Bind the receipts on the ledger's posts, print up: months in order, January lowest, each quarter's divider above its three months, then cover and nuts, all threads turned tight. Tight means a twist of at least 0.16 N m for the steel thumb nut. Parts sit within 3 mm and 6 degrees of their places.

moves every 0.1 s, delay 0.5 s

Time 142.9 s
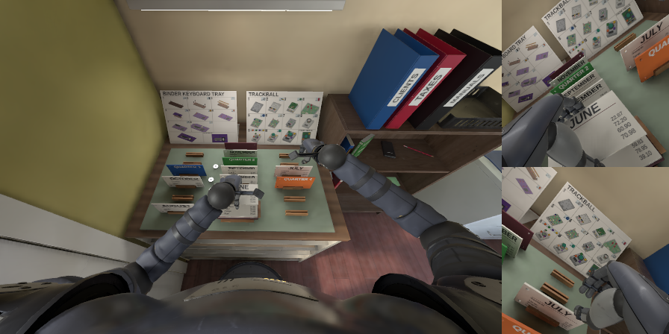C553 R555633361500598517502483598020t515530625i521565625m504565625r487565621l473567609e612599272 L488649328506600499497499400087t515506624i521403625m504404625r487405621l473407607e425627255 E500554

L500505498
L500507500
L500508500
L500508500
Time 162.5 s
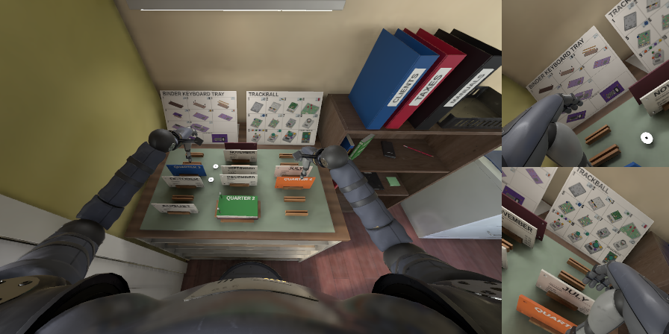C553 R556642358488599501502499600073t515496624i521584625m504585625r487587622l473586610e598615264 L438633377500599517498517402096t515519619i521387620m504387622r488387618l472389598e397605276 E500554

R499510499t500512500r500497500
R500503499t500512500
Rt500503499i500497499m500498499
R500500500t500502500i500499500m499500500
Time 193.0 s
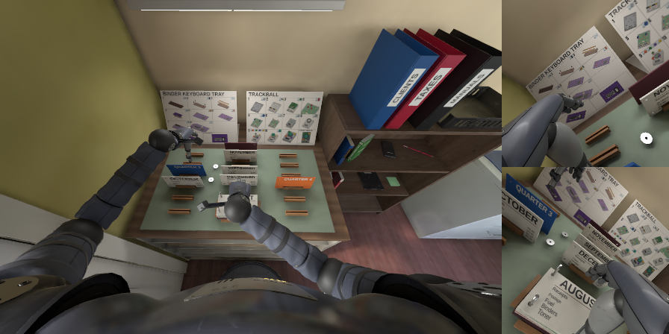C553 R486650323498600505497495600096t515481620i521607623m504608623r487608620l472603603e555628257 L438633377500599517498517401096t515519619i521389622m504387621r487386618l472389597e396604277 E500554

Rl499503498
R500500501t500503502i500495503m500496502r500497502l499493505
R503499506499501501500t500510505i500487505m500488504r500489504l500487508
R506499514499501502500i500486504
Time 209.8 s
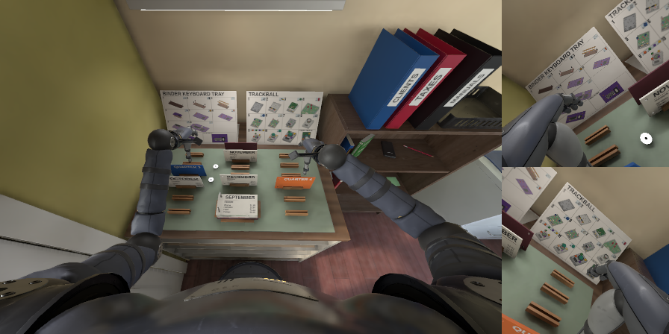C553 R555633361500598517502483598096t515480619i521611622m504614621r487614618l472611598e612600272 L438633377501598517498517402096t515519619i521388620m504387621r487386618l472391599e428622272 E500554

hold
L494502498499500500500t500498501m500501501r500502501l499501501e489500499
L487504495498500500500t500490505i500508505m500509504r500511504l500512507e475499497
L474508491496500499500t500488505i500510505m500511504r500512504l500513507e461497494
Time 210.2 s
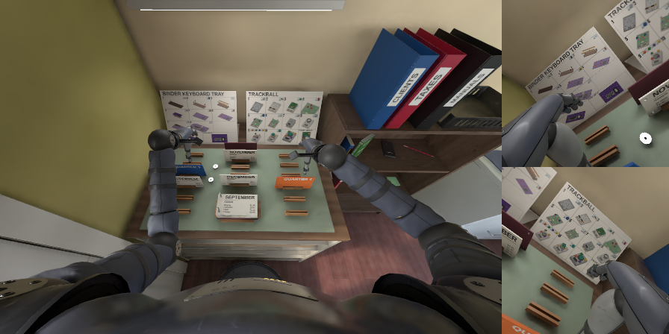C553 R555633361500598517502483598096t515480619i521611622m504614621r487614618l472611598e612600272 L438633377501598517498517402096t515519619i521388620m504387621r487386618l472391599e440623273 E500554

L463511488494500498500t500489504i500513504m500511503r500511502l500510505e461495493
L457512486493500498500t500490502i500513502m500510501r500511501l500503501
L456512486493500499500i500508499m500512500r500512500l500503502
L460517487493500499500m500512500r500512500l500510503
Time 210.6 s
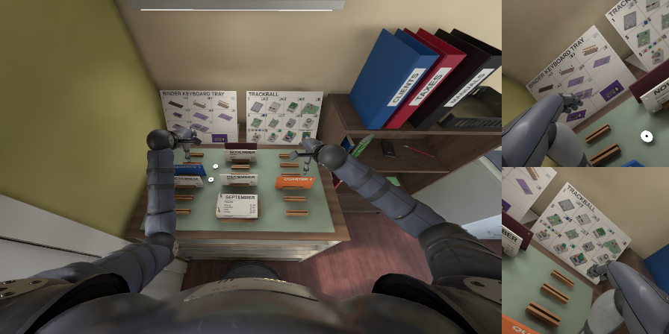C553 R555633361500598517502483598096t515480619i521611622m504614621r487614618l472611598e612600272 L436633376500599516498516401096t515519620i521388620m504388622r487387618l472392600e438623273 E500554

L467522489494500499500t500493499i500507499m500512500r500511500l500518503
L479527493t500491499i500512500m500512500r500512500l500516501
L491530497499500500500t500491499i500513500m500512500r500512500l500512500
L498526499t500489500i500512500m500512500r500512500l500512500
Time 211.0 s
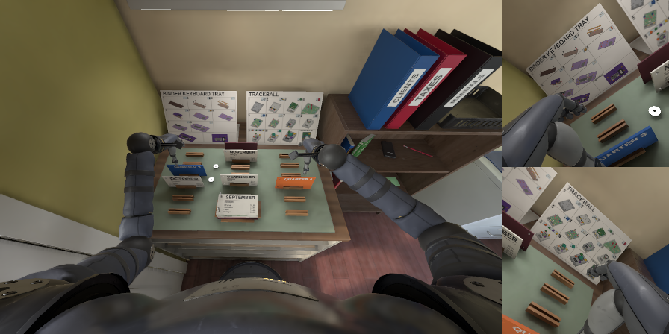C553 R555633361500598517502483598096t515480619i521611622m504614621r487614618l472611598e612600272 L420638371502600507498507400086t515504625i521405627m504402625r487403622l472404606e423622270 E500554

L501518500t500488500i500512500m500512500r500512500l500506500
L501509500t500488500i500512500m500512500r500511500l500505500
Lt500489500i500507500m500505500r500505500l500503500
Lt500489500i500505500m500504500r500503500
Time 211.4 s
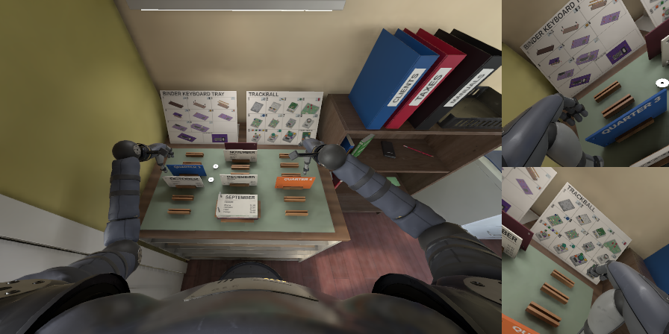C553 R555633361500598517502483598096t515480619i521611622m504614621r487614618l472611598e612600272 L408649367504600500498500400063t515495624i521416625m504418625r487419622l472422609e416620267 E500554

Lt500499500i500501500
Lt500497499i500505499m500504499
Lt500498500i500502500m500501500r500501500
Lt500495500
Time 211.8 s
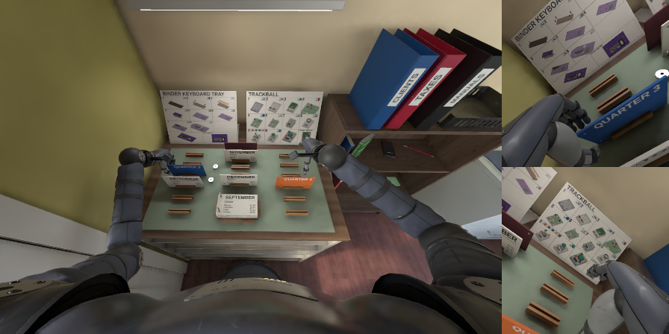C553 R555633361500598517502483598096t515480619i521611622m504614621r487614618l472611598e612600272 L408656366503600500498500400035t515482624i521431625m504433626r487433622l472431609e417621265 E500554

hold
Lt500496500i500505500m500505500r500505500l500505500
Lt500496500
Lt500496500i500505500m500505500r500506500l500505500
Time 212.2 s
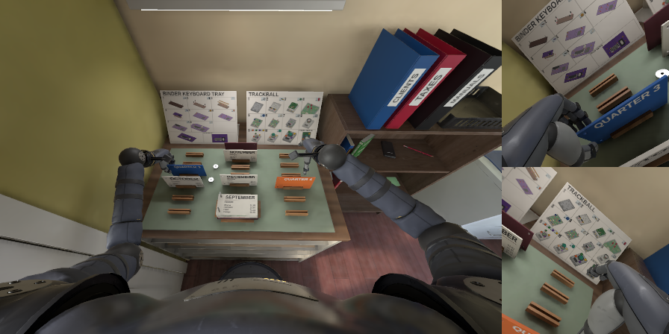C553 R555633361500598517502483598096t515480619i521611622m504614621r487614618l472611598e612600272 L408656366503600500498500400025t515476624i521436625m504436625r487435622l472433609e417621265 E500554

Lt500496500i500505500m500505500r500506500l500505500
Lt500496500i500505500m500505500r500506500l500505500
Lt500496500i500506500m500505500r500506500l500505500
Lt500496500i500506500m500505500r500505500l500505500
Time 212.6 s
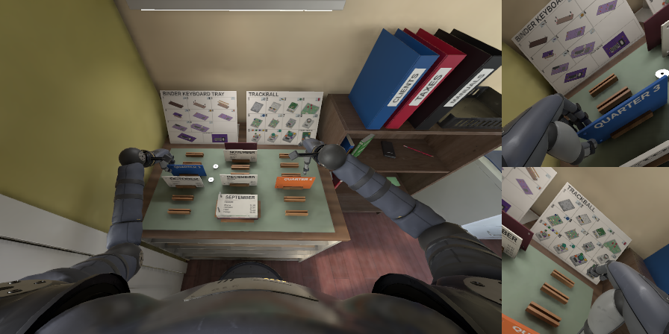C553 R555633361500598517502483598096t515480619i521611622m504614621r487614618l472611598e612600272 L408656366503600500498500400018t515471624i521438625m504438626r487438622l472436609e417621265 E500554

Lt500496500m500504500l500504500
Lt500499500i500502499m500501499r500503500l500505500
Lt500494498i500504498m500501499r500505500l500505500
Lt501488496i500506497m500502498
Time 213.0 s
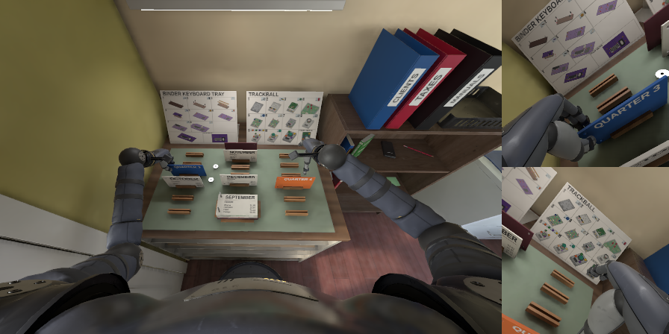C553 R555633361500598517502483598096t515480619i521611622m504614621r487614618l472611598e612600272 L408656367503600500498500400006t515466624i521444626m504444626r487445622l472442609e417621265 E500554

Lt501486495i499508497m500503498
L500495500i499508497m500504498
L500487500i499509497m500505498l500501500
R497499499501500500500 L500473500
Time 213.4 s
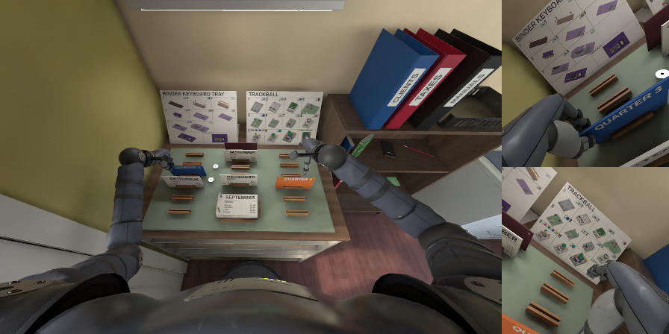C553 R555633361500598517502483598096t515480619i521611622m504614621r487614618l472611598e612600272 L408656367503600500498500400002t515465625i521448626m504447626r487450622l472448609e417621265 E500554

R491498498504500500500 L500458500
R480497497508500500500 L503449500499500500500
R469495496512500500500 L508448501498500500500
R461494496516500500500 L520457503495500500500
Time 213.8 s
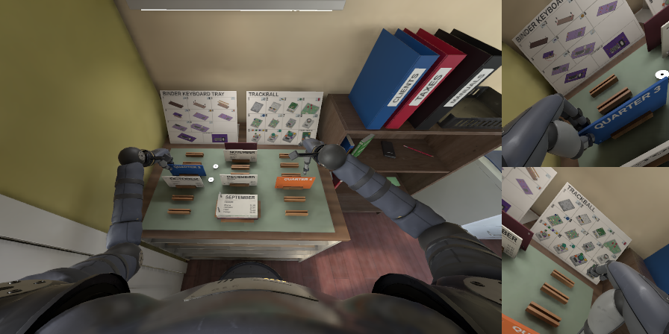C553 R555633361500598517502483598096t515480619i521611622m504614621r487614618l472611598e612600272 L408654366503600500498500400000t515462624i521448626m504447625r487453622l472451609e417621265 E500554

R458494495518500499500e473523497 L538474505492500499500e515492529
R458494495518500499500e471522497 L551488507490500499500
R459494496518500500500e469522496 L556493509489500500500
R459495496518500500500e468520495 L556495508489500501500
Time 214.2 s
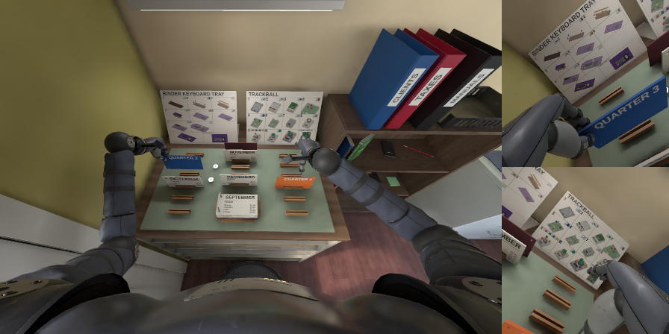C553 R549632361500597526502474597096t515480619i521611622m504614621r487614618l472611598e610602271 L409635367503600500498500400000t515462624i521448626m504448625r487453622l472451609e414619269 E500554

R459494496518500500500 L556495507489501500500e517485527
R458494495518500500500 L555495508490501500500e507479527
R457494496518500500500 L554495508490500500500e506476529
R458495496518500499500 L554496507489500499500e509473529
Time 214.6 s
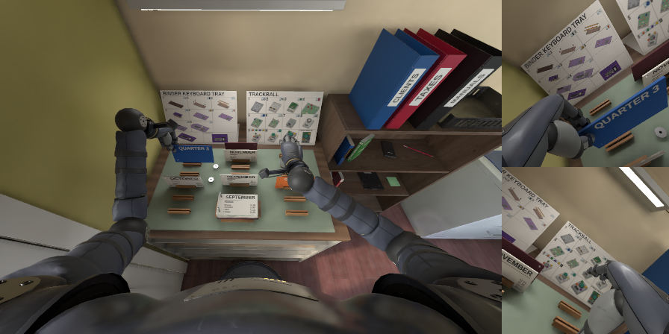C553 R530628360501586550502450586096t515480619i521611622m504614621r487614618l472611598e598612270 L426625368504599488498488401000t515462624i521448626m504448625r487453622l472451609e419615281 E500554

R459495497518500499500 L553496507489500499500e513471529
R462498503516500500500 L545496506492500500500e513473524
R467503514514500500500 L531497504495500500500e509480517
R477507519510499500500 L517498502497499499500e505488510
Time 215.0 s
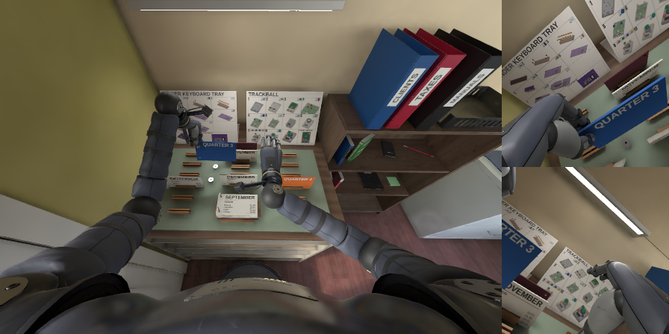C553 R512625359501570572502428570096t515480619i521611622m504614621r487614618l472611598e584620268 L451623371502596471498472404000t515462624i521448626m504448625r487453622l472451609e427608293 E500554

R489508518 L506500501
R498505513
hold
R502500500500500500500
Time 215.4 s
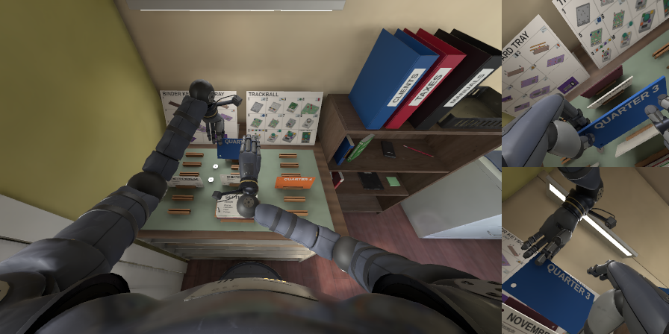C553 R494624360502549587501413549096t515480619i521611622m504614621r487614618l472611598e568624269 L472621373502591458498458409000t515462624i521448626m504448625r487453622l472451609e432596306 E500554

hold
hold
hold
hold
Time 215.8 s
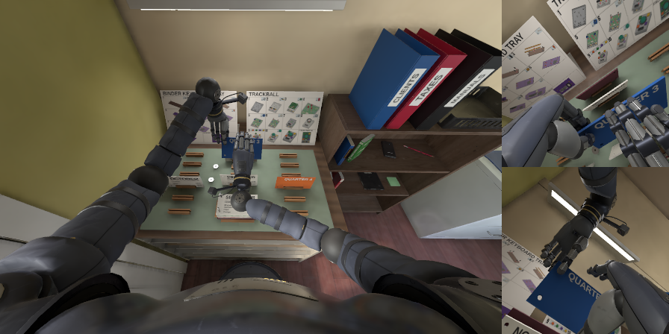C553 R490626367501544590501410544096t515480619i521611622m504614621r487614618l472611598e561622275 L475621374503590456499456410000t515462624i521448626m504448625r487453622l472451609e434593308 E500554

L499499500
hold
hold
L500500500
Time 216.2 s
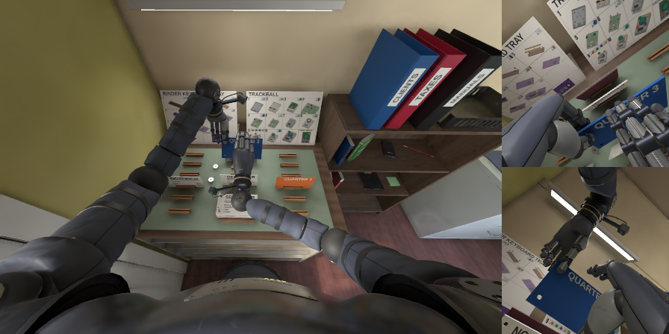C553 R490626367501544590501410544096t515480619i521611622m504614621r487614618l472611598e561622275 L475621374503590456499456410000t515462624i521448626m504448625r487453622l472451609e434593308 E500554

hold
R500500501t500505503i500493503m500496503r500495503l500496503
R500501506498500502500t500513505i500483503m500488504r500487504l500490507
R501502510496499504500t500514505m500488504r500487503 Li499510496m501504499
R501503509496499503500t500513502i501494500m500488501r500489501l500490505
R500502506498499502500t500504501i501497500m500489501l500494503
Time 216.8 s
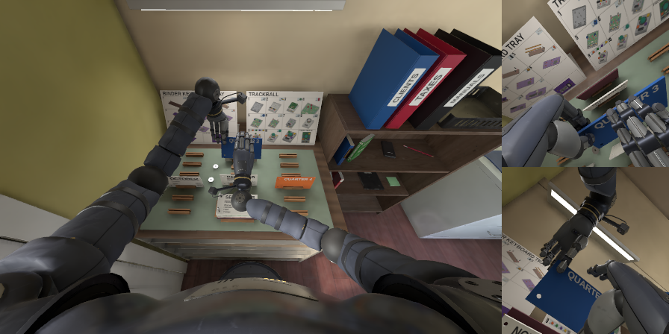C553 R490626367501544590501410544096t515480619i521611622m504614621r487614618l472611598e561622275 L474621374503590456498456410000t515462624i521448626m504448625r487453622l472451609e433593308 E500554

R500500503499500501500t500495499i500497501m500501500r500494500l500495502
Rt501494499
Rt502503501i499493500m500499500r500493500l500495502
Rt500506502r500493500l500494502
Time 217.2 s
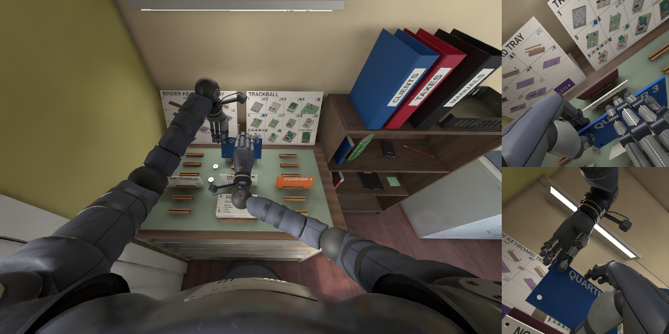C553 R490627369499546589503412546094t515491624i520595626m504604625r487603622l472602603e561622276 L475621374503590456499456410000t515462624i521448626m504448625r487453622l472451609e433593308 E500554

Ri500495500r500494500l500495502
Rr500499500
Lt500491497i500508497m500502499
Lt500497499i500503499m500501499
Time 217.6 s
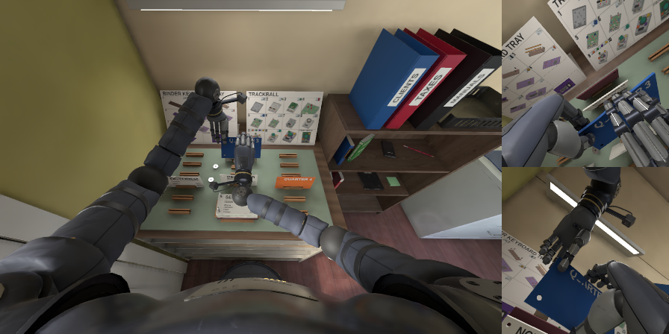C553 R490627371498548587504413548093t515489623i521594626m504600626r487595621l472595607e561622276 L474621374503590456499456410000t516462624i520448626m505448626r487453622l472451609e433593308 E500554

Lt500501500i500499500m500499500r500499500l500499500e496496502
Lt500502500i499498500m500498500r500497500l500497500
Lt500503500i499497500m500496500r500496500l500496500
L500500500t500504500i500496500m500495500r500495500l499495500
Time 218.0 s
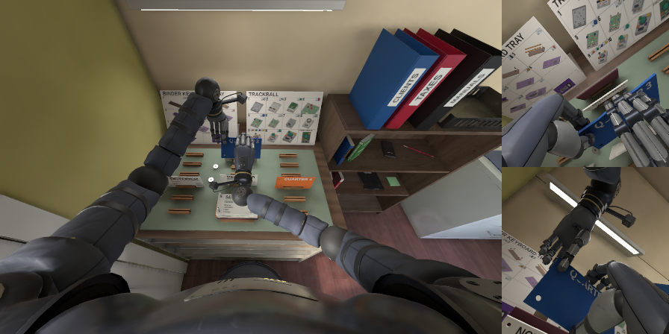C553 R490627371498549587504413549089t515490624i521592625m504596626r487590621l472590609e560622276 L475621374503590456499456410000t516462624i520448626m505448626r487453622l472451609e433593308 E500554

Lt500508500i500489500m500489500r500488500l499486500
R500500500 Li501491499m500491500r500490500l500488500
Lr500492499
Lt499500500i501498500r500493500l501495500
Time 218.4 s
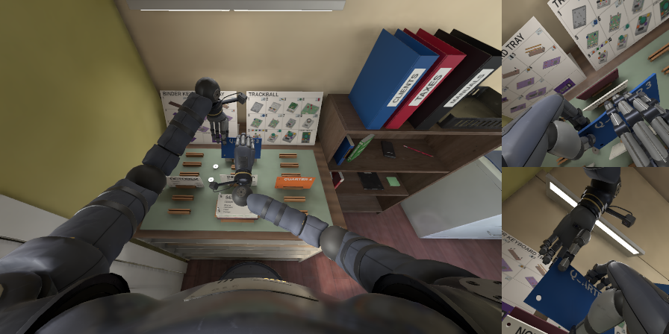C553 R490627371498549587504413549089t515490624i521592625m504596626r487591621l472589609e560622276 L475621374503590456499456410003t516464624i520446626m505447626r487452622l472450609e432592308 E500554

Lt500498500r500495500
Lm499500500
L500498501e496495503
L500493503e493489506
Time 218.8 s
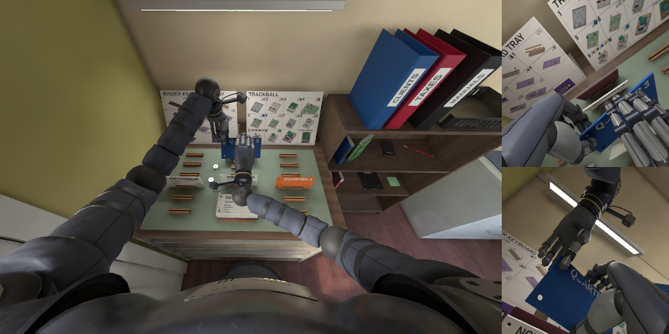C553 R490628371498549587504413549089t515490624i521592625m504596626r487590621l472589609e560622276 L475621374503590456499456410019t515471624i520437626m505437625r487442622l472438609e432592308 E500554

R500500499 L498488506e493485508
R500501496497500500500 L490485509504500500500e489489504
R499502492494500499500 L481486509509500501500e482497498
R498504486489500498500 L473499504513500501500
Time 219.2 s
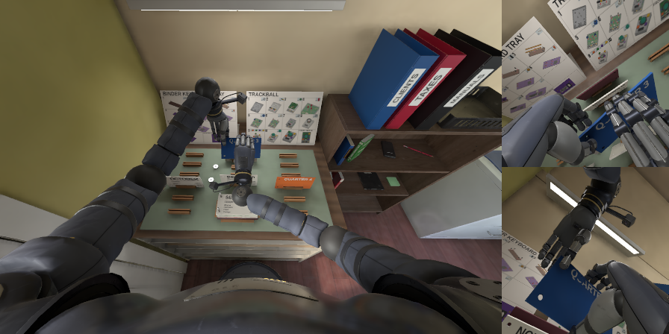C553 R490628371498549587504413549089t515490624i521592625m504596626r487590621l472589609e560622276 L475621374503590456499456410021t515471624i521435626m504435625r487435622l473433609e432592308 E500554

R497506481485500498500 L468514498515500500500
R496507479483500498500 L465520496517501500500
R497506479482501497500e495502492 L465520496517501501500e468525464
R497507479481501497500e494501495 L466520496517500501500
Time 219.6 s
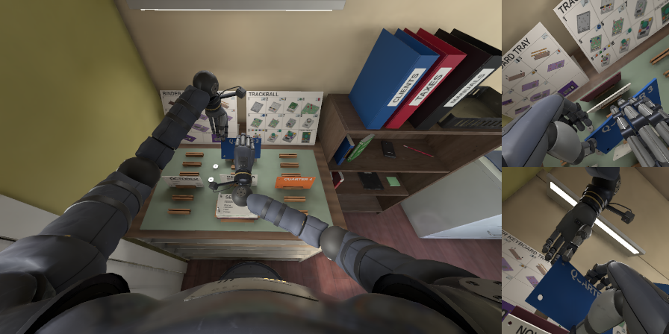C553 R490628370498550587504414550089t515490624i521592625m504596626r487590621l472589609e560622275 L473616376503591458499459409020t515471624i521435626m504435625r487435622l473433609e428587310 E500554

R498507479481500497500 L467520496517500501500
R498508479482500497500 L468520496516500501500
R497508480482501498500 L470518496515500500500
R496508480481501498500 L477514497511500500500
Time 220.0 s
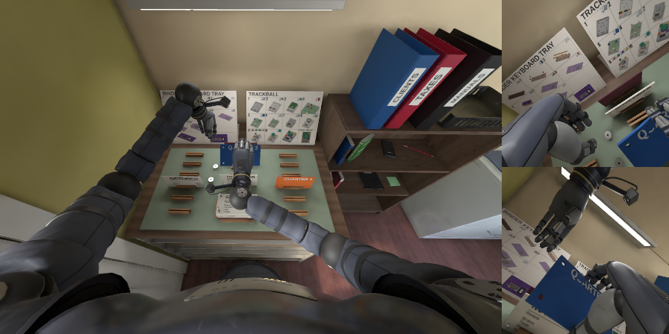C553 R489631362500567574502426567089t515490624i521592625m504596626r487590621l472589609e560624271 L460620378502598480498480402020t515471624i521435626m504435625r487435622l473433609e415594301 E500554

R497507480481501497500 L486508499507500501500
R498508480482500497500e489498504 L495504500
R498510479482500498500e496495513 L499501500501500500500
R498514476483501498500e501494515
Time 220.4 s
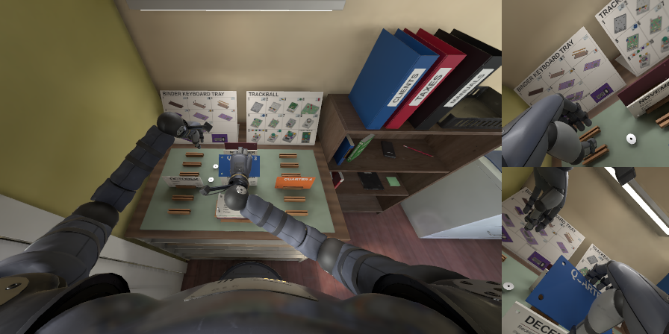C553 R488635352504585553500447585088t515490624i521592625m504596626r487590621l472589609e557625268 L445629377500600505498505400020t515471624i521435626m504435625r487435622l473433609e402603285 E500554

R498518474486501497500e501497507
R499517478491500498500
R499514484
R500508492
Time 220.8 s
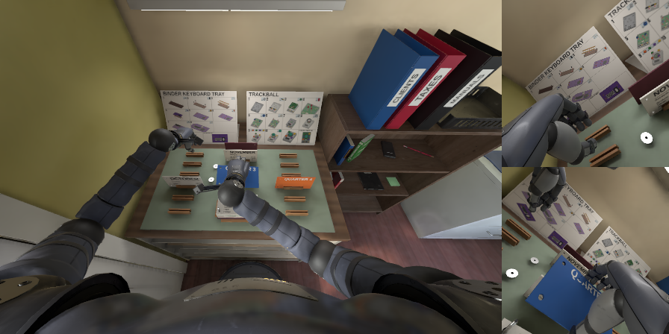C553 R487639342507596527499473596088t515490624i521592625m504596626r487590621l472589609e551625268 L438633377500599517498517402020t515471624i521435626m504435625r487435622l473433609e397605277 E500554

hold
hold
hold
R499500491500501496500
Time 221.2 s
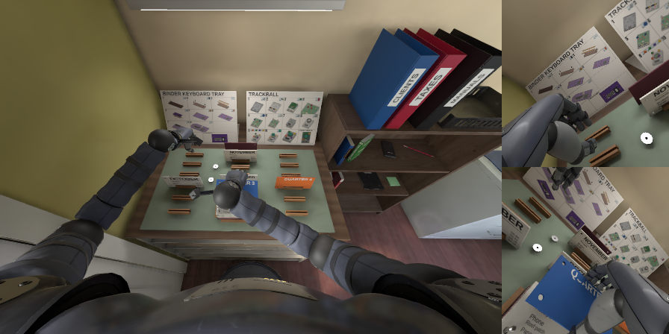C553 R486646331511599506499494600088t515490624i521592625m504596626r487590621l472589609e551624270 L438633377500598517498517402020t515471624i521435626m504435625r487435622l473433609e396605276 E500554

R499501483500501492500e495498503
R499502486500501494500e499497508
R500504494500501497500e502497508
R501506498
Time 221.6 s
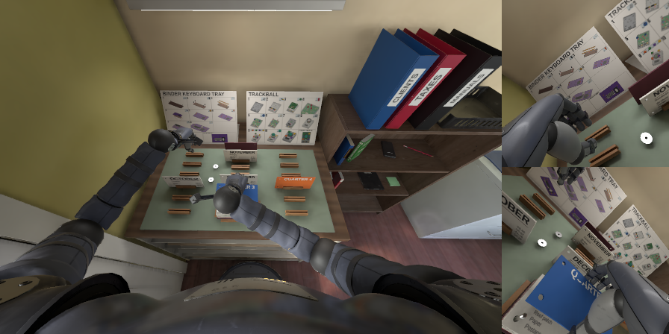C553 R486648329511599506499494600088t515490624i521592625m504596626r487590621l472589609e552625269 L438633377500598517498517402020t515471624i521435626m504435625r487435622l473433609e396605276 E500554

R501506500
R500508500
R500508500t501504501
R500505500
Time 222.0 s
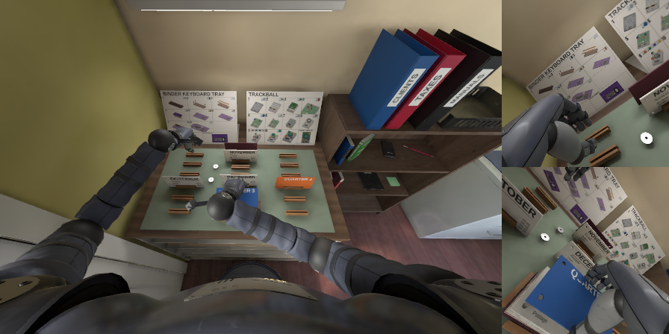C553 R486649324518598506500494600088t515490624i521592625m504596626r487590621l472589609e551624270 L438633377500598517498517402020t515471624i521435626m504435625r487435622l473433609e397605276 E500554

hold
hold
L500500500
hold
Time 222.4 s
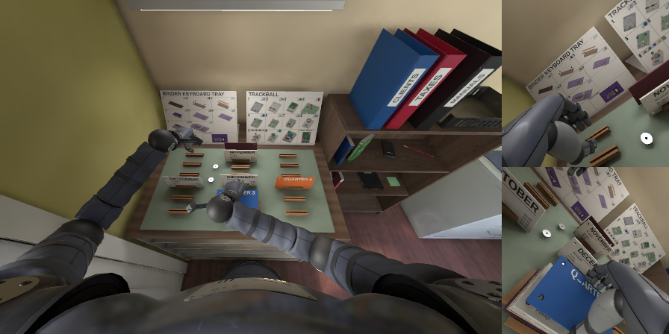C553 R486652323519598505500494600088t515490624i521592625m504596626r487590621l472589609e551624270 L438633377500598517498517402020t515471624i521435626m504435625r487435622l473433609e396605276 E500554

R500500500500499500500
R500501500
R500502500
R500504500
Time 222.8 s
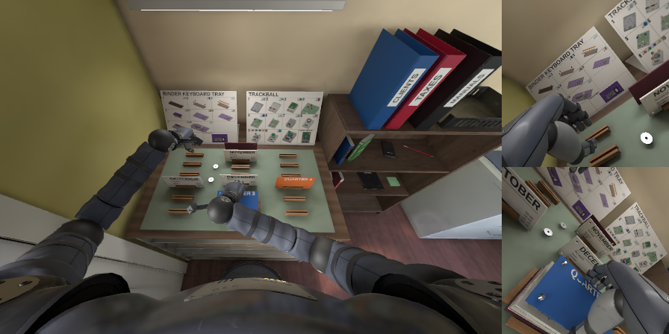C553 R486653324519598505500494600088t515490624i521592625m504596626r487590621l472589609e552624270 L438633377500598517498517402020t515471624i521435626m504435625r487435622l473433609e396605276 E500554

R500505499
R500505499
hold
hold
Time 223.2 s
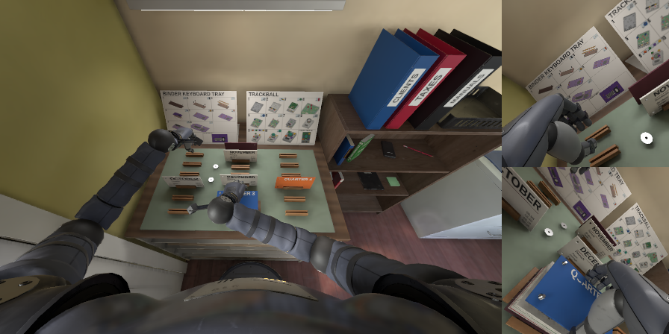C553 R486653324519598506500494600088t515490624i521592625m504596626r487590621l472589609e552624270 L438633377500598517498517402020t515471624i521435626m504435625r487435622l473433609e396605276 E500554

hold
Le505506499
Le516515496
L501500500e526522494
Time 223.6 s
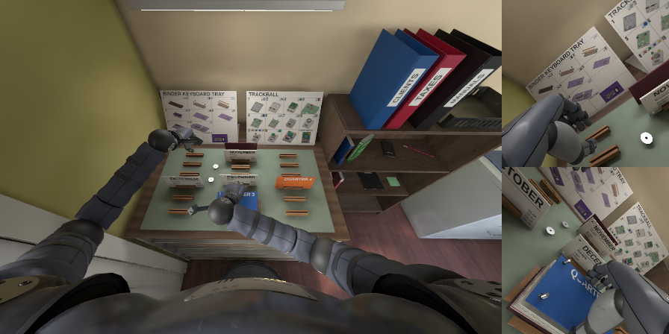C553 R486655323519598506499494600088t515490624i521592625m504596626r487590621l472589609e552625269 L438633377500598517498517402020t515471624i521435626m504435625r487435622l473433609e396605276 E500554

Le530523494
Le532521495
Le534519496
Le536517497
Le536515498
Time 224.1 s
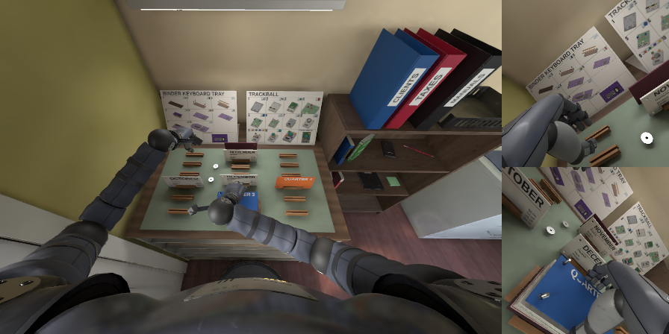C553 R486655323519598506500494600088t515490624i521592625m504596626r487590621l472589609e552625269 L438633377501598517498517402020t515471624i521435626m504435625r487435622l473433609e400608275 E500554

Le524509499
hold
hold
R500500500
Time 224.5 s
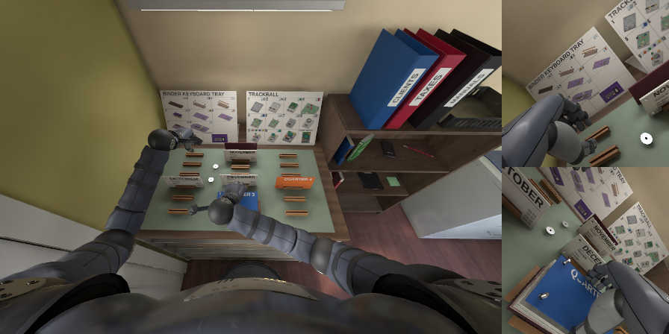C553 R486655323519598506500494600088t515490624i521592625m504596626r487590621l472589609e552625269 L438633377501598517498517402020t515471624i521435626m504435625r487435622l473433609e413617273 E500554

hold
L499500499
R501501500 L494502494499500500500
R500503500 L487504488498500500500
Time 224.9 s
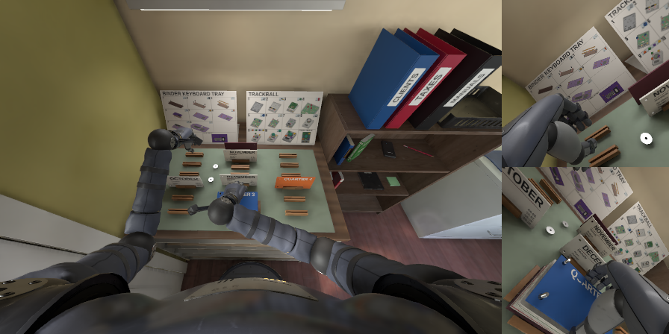C553 R486655323519598506500494600088t515490624i521592625m504596626r487590621l472589609e552625269 L438633377500598517498517402020t515471624i521435626m504435625r487435622l473433609e423621273 E500554

R500506500 L475507479496500499500
R500508500 L465509471494500498500
R500509500 L460511466493500499500
R500508499 L460512465493500499500
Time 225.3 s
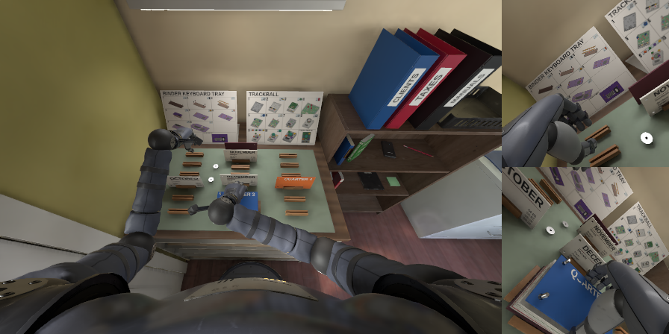C553 R486655323519598506500494600088t515490624i521592625m504596626r487590621l472589609e552625269 L437633377500598517498517402020t515471624i521435626m504435625r487435622l473433609e423621272 E500554

R500505500 L461514467493500499500
L465517470494500499500
L476526480496500499500
L488533491
